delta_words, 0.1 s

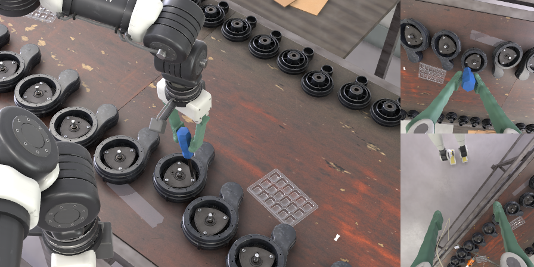R -129 836 416, 0 100 0, -12 0 99, 124. L 7 1045 865, 6 99 8, -78 0 63, 23. Camera 1241, 2 77 64, 100 -3 0

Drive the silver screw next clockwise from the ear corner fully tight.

R away 1 L down 3 away 1 tipaway 0 close 23
